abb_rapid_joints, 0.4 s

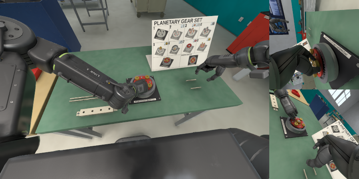R joints 124 106 -102 133 101 -74 -6, 352 -341 182, 1 0 -100, 82 58 1, 25, tips 12 13 105, 12 66 106, 5 36 62, -9 33 55, -18 33 50. L joints 106 15 -119 135 20 -62 48, 395 -66 79, 71 4 -71, -6 100 0, 10, tips 13 -22 105, 13 -53 105, 6 -36 57, -8 -34 52, -17 -34 46. Torso joints 644. Base. Head -7 57. Camera 122 -10 481, 54 -6 -84, -12 -99 0
T_ROB_R: MoveAbsJ [124.5,105.7,-102.0,132.7,101.5,-74.4,-5.5], vmax, fine, tool0;
T_ROB_R: g_MoveTo 25.0;
T_ROB_R: Set_thumb [12.5,13.4,104.6];
T_ROB_R: Set_index [12.4,65.8,105.7];
T_ROB_R: Set_middle [5.1,36.2,62.1];
T_ROB_R: Set_ring [-8.7,33.5,55.3];
T_ROB_R: Set_little [-18.1,32.9,50.2];
T_ROB_L: MoveAbsJ [106.2,14.8,-119.0,135.1,19.8,-62.5,48.1], vmax, fine, tool0;
T_ROB_L: g_MoveTo 10.0;
T_ROB_L: Set_thumb [12.5,-22.4,104.9];
T_ROB_L: Set_index [13.1,-53.5,105.0];
T_ROB_L: Set_middle [5.6,-36.5,56.9];
T_ROB_L: Set_ring [-8.2,-33.7,51.6];
T_ROB_L: Set_little [-17.5,-34.0,46.3];
Set_torso [643.7];
Set_base [0.0,0.0,0.0];
Set_head [-6.7,56.9];

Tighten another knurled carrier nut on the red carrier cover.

T_ROB_R: MoveAbsJ [124.4,105.7,-102.1,132.6,101.5,-74.3,-5.7], vmax, fine, tool0;
T_ROB_R: g_MoveTo 25.1;
T_ROB_R: Set_thumb [12.6,13.4,104.6];
T_ROB_R: Set_index [12.4,65.9,105.7];
T_ROB_R: Set_middle [4.8,36.8,61.7];
T_ROB_R: Set_little [-17.9,32.9,50.3];
T_ROB_L: MoveAbsJ [107.0,18.1,-120.3,135.1,17.3,-54.1,44.3], vmax, fine, tool0;
T_ROB_L: g_MoveTo 0.0;
T_ROB_L: Set_thumb [16.5,-56.6,89.0];
T_ROB_L: Set_index [18.6,-24.4,90.4];
T_ROB_L: Set_middle [5.5,-36.4,54.3];
T_ROB_L: Set_ring [-8.2,-33.6,50.0];
T_ROB_L: Set_little [-17.5,-33.6,44.7];
